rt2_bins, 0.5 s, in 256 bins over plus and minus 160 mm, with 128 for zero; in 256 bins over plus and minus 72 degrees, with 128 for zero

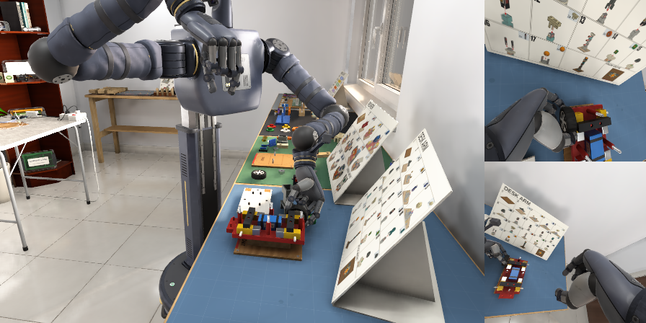R 470 -329 1143, 0 0 -100, 97 26 0, 16, tips 15 25 124, 15 69 126, 6 44 74, -10 40 66, -22 39 59. L 505 -121 808, 10 -87 -49, -54 -46 70, 31, tips 16 -16 124, 16 -79 125, 6 -45 62, -10 -43 55, -22 -42 51. Base. Camera 980 -722 1216, -71 62 -33, 66 75 0

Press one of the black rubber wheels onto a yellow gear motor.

0 128 128 128 128 128 128 212 128 128 128 128 128 128 128 128 128 128 128 128 128 128 128 124 133 129 128 128 128 212 128 128 128 128 128 128 128 128 128 128 128 128 128 128 128 128 128 128
